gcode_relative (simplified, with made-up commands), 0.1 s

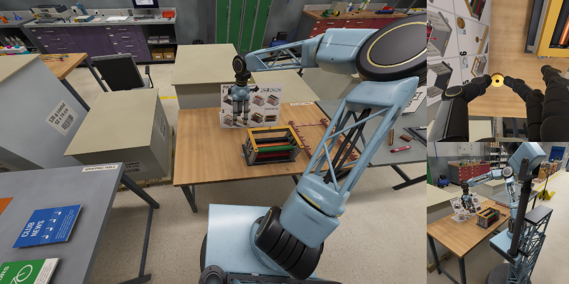R 704 100 206, 2 -1 -100, -99 -15 -1, 22, tips 0 -25 175, 30 97 176, 0 21 178, -30 94 176. Base. Head 3 52. Camera 15 207 768, 62 3 -79, 5 -100 0

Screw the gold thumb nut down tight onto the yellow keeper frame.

G91 G1 X-6.6 Y-18.7 Z0.0 A0.0 B0.0 C0.0 S7.7
